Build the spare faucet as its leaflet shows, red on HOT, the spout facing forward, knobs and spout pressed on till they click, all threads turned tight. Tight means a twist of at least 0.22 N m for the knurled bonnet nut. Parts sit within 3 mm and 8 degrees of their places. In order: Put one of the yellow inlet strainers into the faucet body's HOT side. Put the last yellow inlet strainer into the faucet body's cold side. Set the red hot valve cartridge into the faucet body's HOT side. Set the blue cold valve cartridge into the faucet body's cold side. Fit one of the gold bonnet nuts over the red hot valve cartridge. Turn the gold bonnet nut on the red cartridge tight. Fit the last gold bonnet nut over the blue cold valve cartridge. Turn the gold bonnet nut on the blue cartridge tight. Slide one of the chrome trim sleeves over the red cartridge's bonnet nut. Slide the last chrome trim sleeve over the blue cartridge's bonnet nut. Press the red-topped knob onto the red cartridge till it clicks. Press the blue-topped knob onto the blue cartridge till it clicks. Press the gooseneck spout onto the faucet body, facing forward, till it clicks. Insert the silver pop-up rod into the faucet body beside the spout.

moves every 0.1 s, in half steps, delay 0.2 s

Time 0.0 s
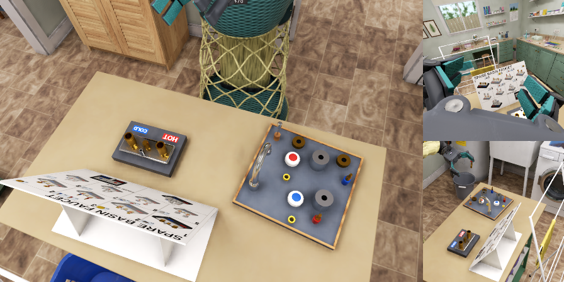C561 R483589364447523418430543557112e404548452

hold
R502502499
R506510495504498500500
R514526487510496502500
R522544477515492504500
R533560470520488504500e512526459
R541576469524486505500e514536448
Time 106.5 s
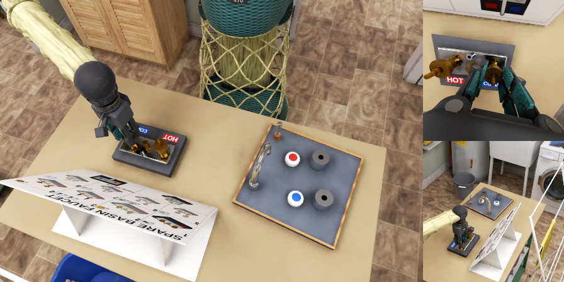C561 R430686365501600501423500564033e352631456

R502500499500600500500
R502500499501600502500e500496500
R502500499501580502511
R502500499500540500500
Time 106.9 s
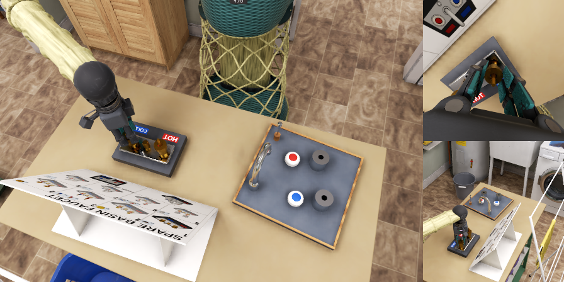C561 R430686365500600501489499599033e352630456

R503498501500512500500
R501498502
hold
hold
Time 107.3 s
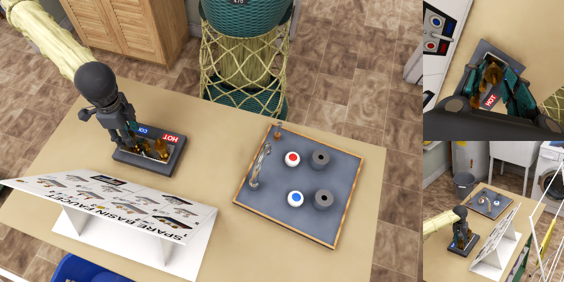C561 R430686365500600501507499600044e352630456

R500500500500456500500e498510501
R500500500500414500500
R500500500500402500500
R502498499500400500500e500502500
R503498501500398500500
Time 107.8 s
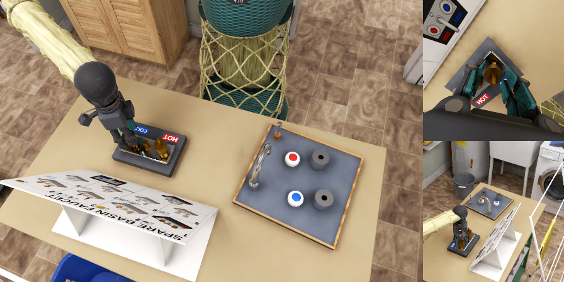C561 R430686364500600501466499594044e352631456

R503500501500400500500e498510501
R500498500500400500500
R500500500500400500500
R503500501500400500500e500504500
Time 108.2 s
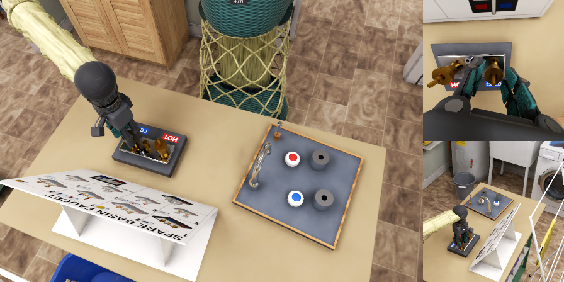C561 R430686364500600501410500544044e352632456

R503500501500400500500
R500500500502402499500e501508497
R500498500502400499500
R503500501500400500500
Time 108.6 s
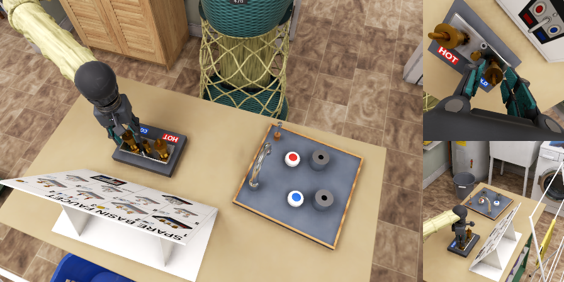C561 R430686364500600501405500469044e352633456

R503498501500400500500e500504500
R500498500500400500500
R500500500500400500500e500506500
R500498500500400500500
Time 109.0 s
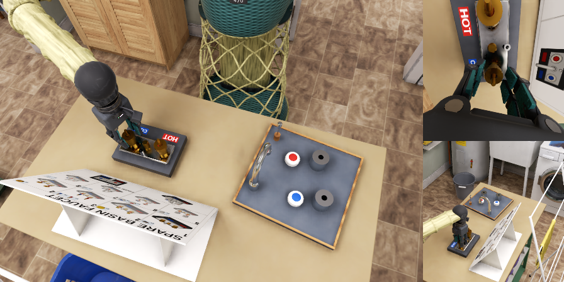C561 R430686365500600501453501412044e352633456

R503500501500400500500
R502498499500400500500e501506497
R502500499502400499500
R500502500502400499500
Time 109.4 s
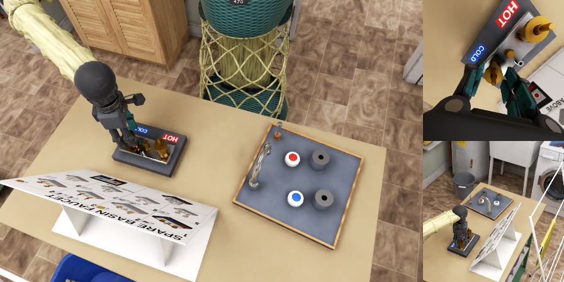C561 R430686365500600501527501404044e352634456

R501500502500400500500e500510500
R501498502500400500500
R500500500500400500500
R502498499500400500500
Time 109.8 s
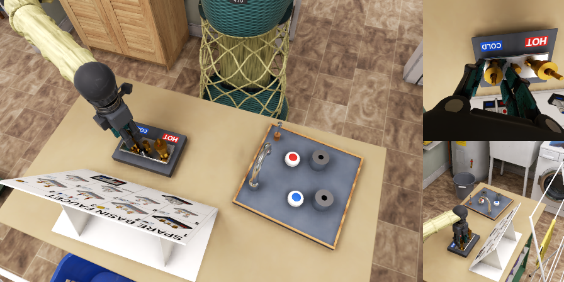C561 R430686365500600501586500450044e352635456

R503498501500400500500e500504500
R503498501500402500500
R500500500500430500500
R500500500500470500500
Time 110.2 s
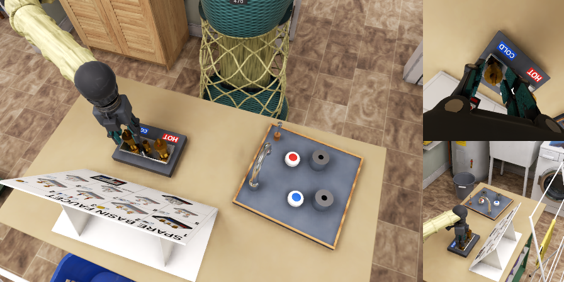C561 R430686365500600501597500523044e352635456

hold
R502498499500500500485
hold
hold
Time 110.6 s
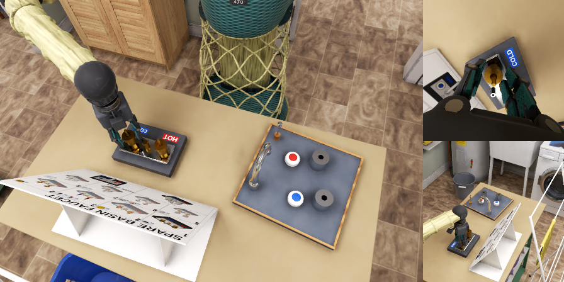C561 R430686365500600501590499544044e352635456

R501500502
R501500502500502500500
R501500502500530500500e500504500
R501500502500570500500
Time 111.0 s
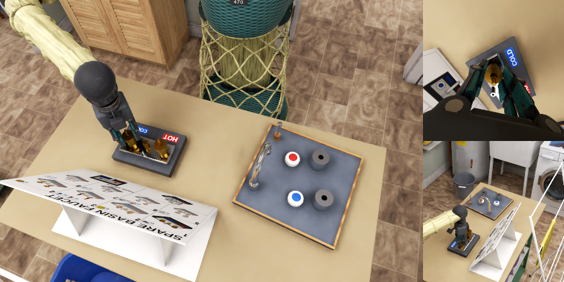C561 R430686364500600501590499544033e352635456

R501500502500594500500e500500500
R501500502500600500500
R501500502500598500500
R501500502500600500500e500500500
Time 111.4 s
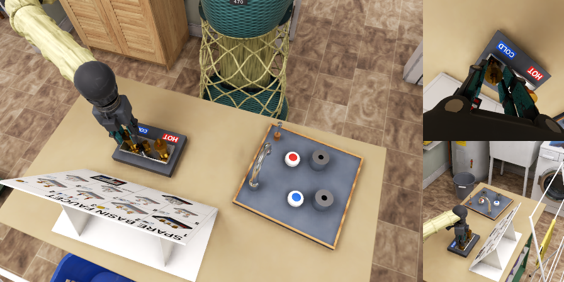C561 R430686364500600501599500483033e352635456

R503500501500600500500
R503500501500598500500
R503500501500598500500e500500500
R503500501500598500500
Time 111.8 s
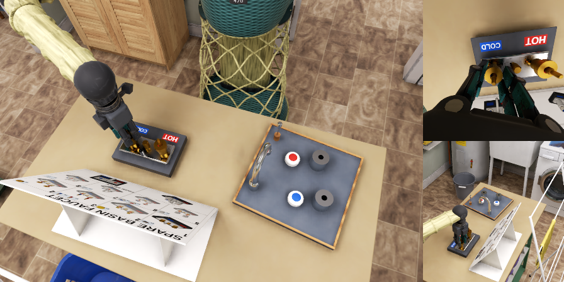C561 R430686364501600501560500420033e352634456

R503500501500598500500
R503500501500598500500e500498500
R503500501500598500500
R503500501500598500500e500498500
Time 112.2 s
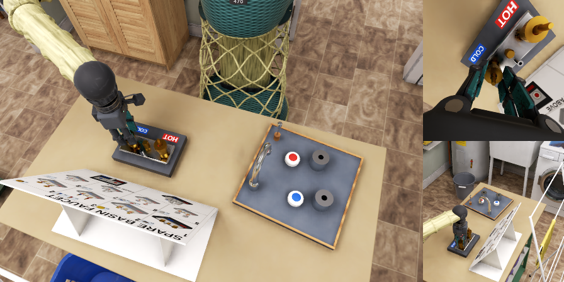C561 R430686365500600501488501401033e352634456

R503500501500598500500
R502500499500598500500e500498500
R502500499500598500500
R502500499500598500500e503498497
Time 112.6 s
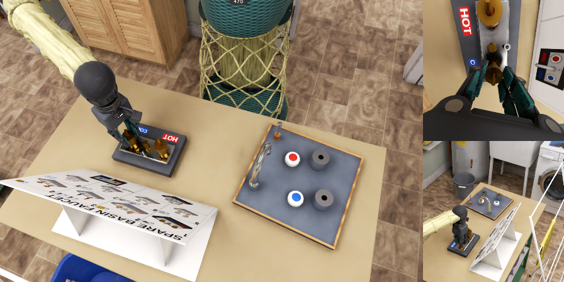C561 R430686365501600501424501435033e352633456

R502500499500598500500
R502500499500600500500e500498500
R502500499500600500500
R502500499500598500500e500498500
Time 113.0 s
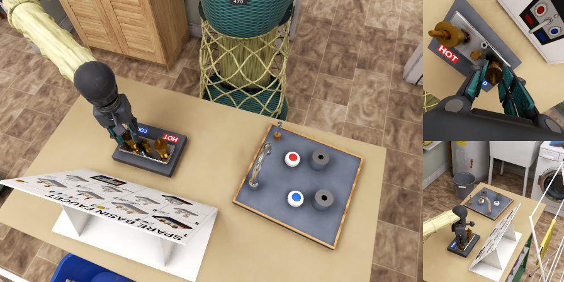C561 R430686365501600501400501505033e352632456

R502500499501598502500
R502500499501598502500e501500497
R502500499500598500500
R502500499500598500500
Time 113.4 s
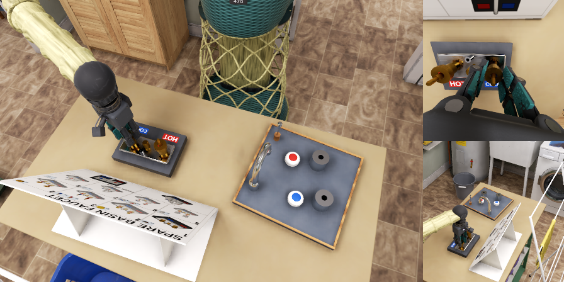C561 R430686365501600501431500572033e352631456

R502500499500584500500
R502500499500544500500
R502500499500514500500
hold
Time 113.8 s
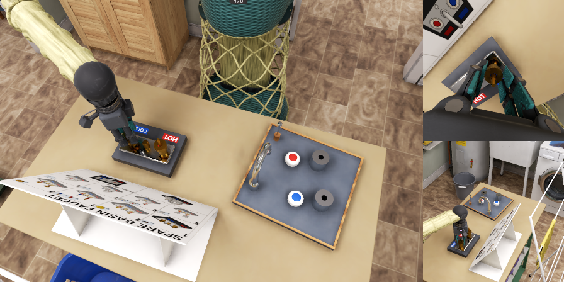C561 R430686365501600501478499598033e352630456

hold
R502500499500502500511
hold
hold
R501500502
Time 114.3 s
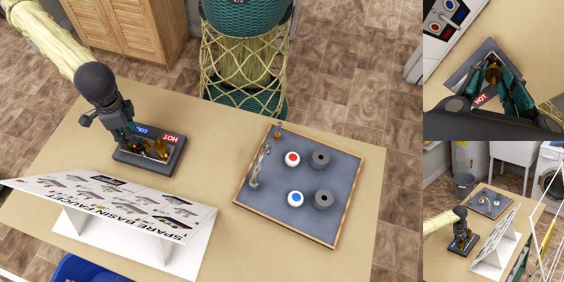C561 R430686364501600501480499598039e352630456

hold
hold
hold
R502470499e500498500
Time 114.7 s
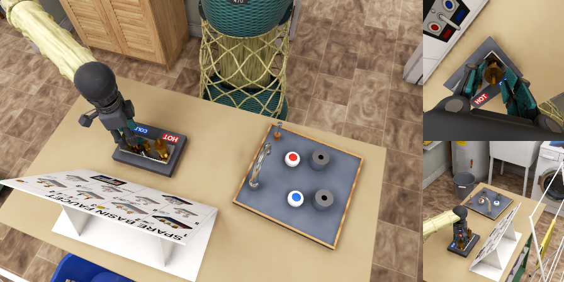C561 R430686365501600501480499598044e352630457

R502442499
R508434499496492502500
R516438497493482503503
R529446496490474507500
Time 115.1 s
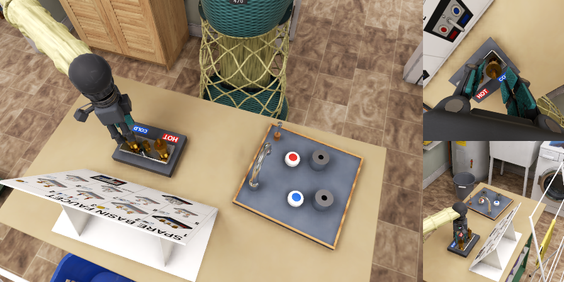C561 R431676364500600500478500598044e353627456

R543456494486468508500
R559462491485466507500e519486474
R574466489485466507504e526486464
R584470486485464507500e533482457
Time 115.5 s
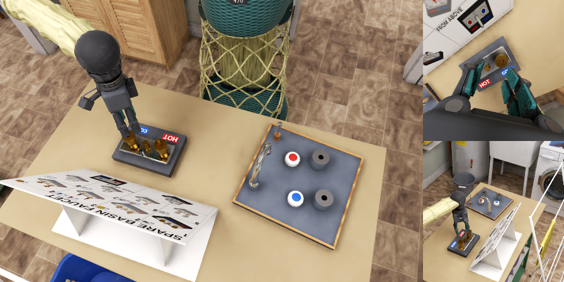C561 R440666363497599490456508589047e356622453

R595472486485464507500e538480452
R601478485486466504500e544484447
R606482483486466504503e551486442
R611486483487468506500e554484440
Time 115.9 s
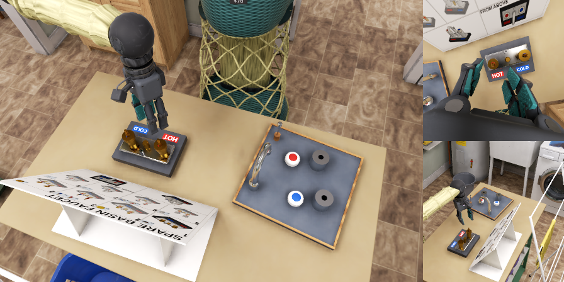C561 R460660360496597478433514573051e364618442

R612490485485468507500e561486440
R612494485486468504500
R611498483486470504503
R609500484486470504500e568492445
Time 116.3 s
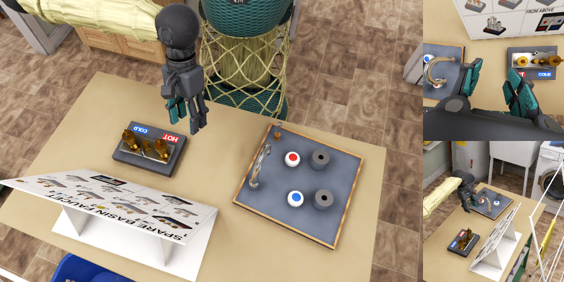C561 R484658356499595468417517553054e377615429

R612502485486470504500e568498447
R611506483487470506500e571498448
R609510484487470506504e575498451
R611514483486470504500e572504455
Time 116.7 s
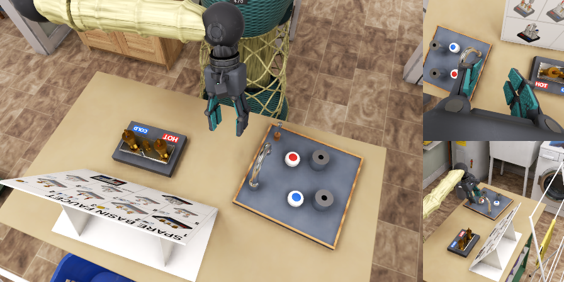C561 R509659353503591459406517531057e393613416

R609518484486468504500e573506458
R609524484486466504500e572510461
R605528486485466505500e569514464
R601532485485466505500e567518468
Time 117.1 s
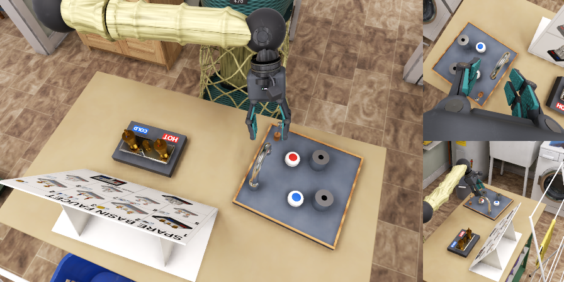C561 R533663349511587452401515506061e410614407

R595536486485466505500e562518472
R584542486485466505500e551524477
R572548490485464505500e542528481
R559552491485464505500e528536485
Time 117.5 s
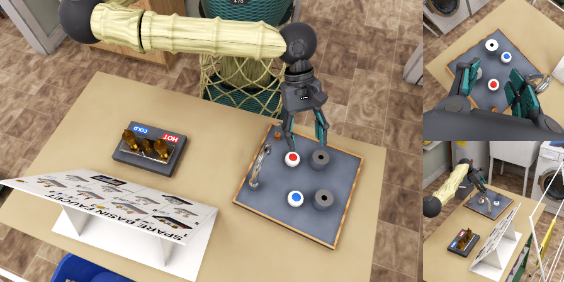C561 R554671346520582447403510479061e424617400

R545550493485468505500
R529548496488474503500
R514536496491480504500
R504520498495488502500
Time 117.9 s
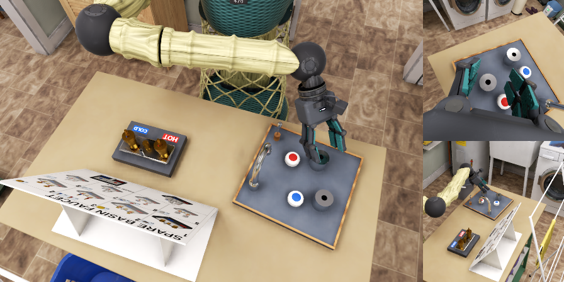C561 R565681345530578445411503455061e429624397

hold
hold
hold
hold
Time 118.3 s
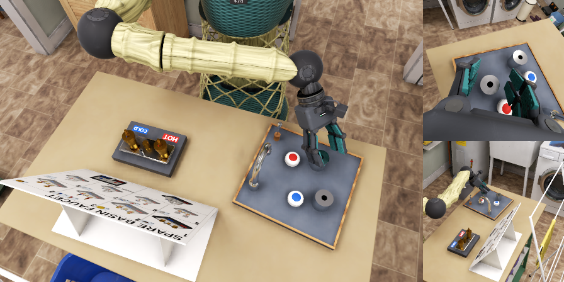C561 R565684344532577444413500451061e429625397

hold
R500500500
R498502501
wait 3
R501514497
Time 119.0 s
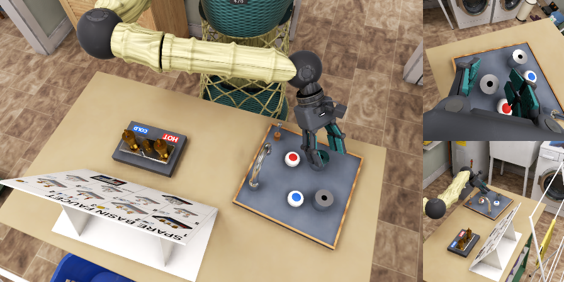C561 R565684344532577444413501451061e428625397

R499528498
R499534498
R500528500500500500492
R501516502
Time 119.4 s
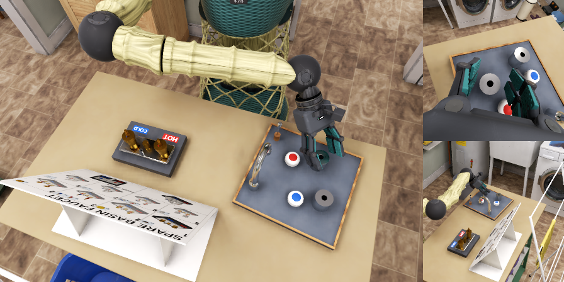C561 R565689344532577444413501451061e429628397

R501506502
R500502500
R500502500500500500488
R500500500
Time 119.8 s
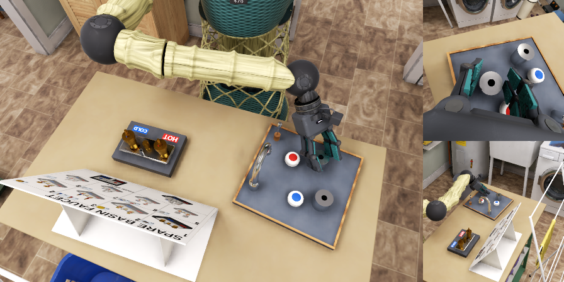C561 R565691344532577444413501451053e429629397

hold
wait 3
R496472502500502500500
R492444501500504500500
R479422503500508500500e483458510
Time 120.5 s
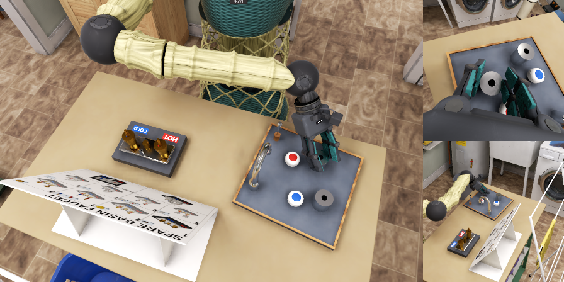C561 R565691344532577444413501451044e429628397

R464410503500512500500e472454515
R447410504500512500500
R434414505500512500500
R423424508500514500500
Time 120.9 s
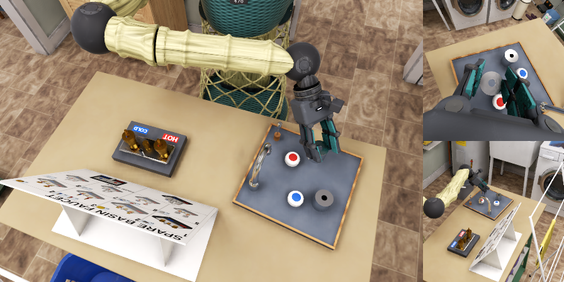C561 R559673345528576442410501457044e422618401

R414436508502514499500
R407444507500512500500
R403452509501512502500e427480542
R399462508501512502500
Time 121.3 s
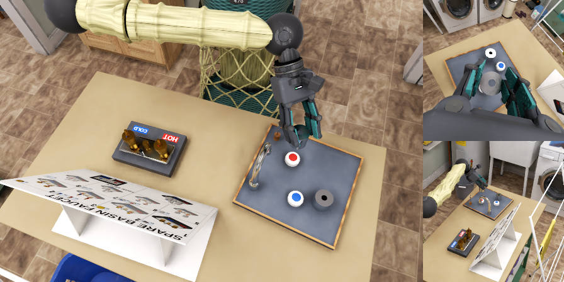C561 R541658346523576440406501466044e408609409

R397470509500512500500
R395474510500512500500
R392480509503512501500
R392488509503512501500e425506558
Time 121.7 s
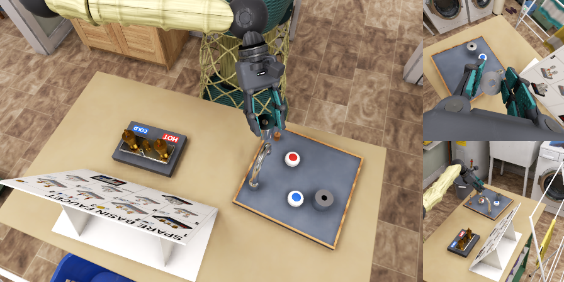C561 R519650348518576438403501474044e390606420

R392494509501512502500e426514560
R392500509501512502500e429512562
R392504509500512500500e433514565
R393512511500514500500e434518567
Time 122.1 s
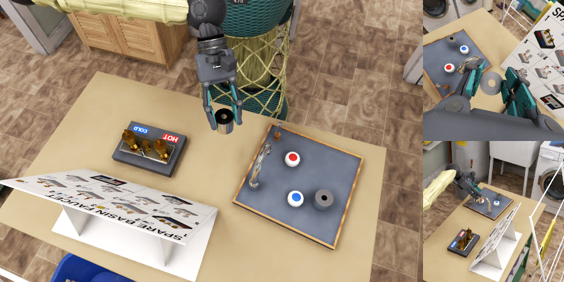C561 R495647350512577437402501483044e374608434

R395520510501514502500e441522564
R401526509501514502500e447528559
R412532509500514500500
R426540507500514500500
